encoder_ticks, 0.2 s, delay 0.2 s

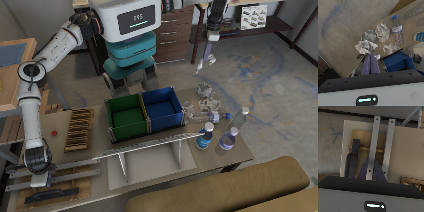R joints 77 61 -112 45 -89 66 -77, 426 -684 786, -12 -27 -95, -91 41 0, 21. L joints 103 58 -88 115 -78 98 -72, 398 251 1038, 0 -1 -100, 76 -65 0, 2. Torso joints 383. Base. Camera 892 -409 1616, -50 36 -79, 58 82 1
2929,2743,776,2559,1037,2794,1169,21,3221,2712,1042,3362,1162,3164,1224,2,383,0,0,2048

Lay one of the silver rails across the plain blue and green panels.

2959,2767,773,2598,1017,2814,1181,0,3221,2713,1042,3363,1162,3164,1224,0,383,0,0,2048
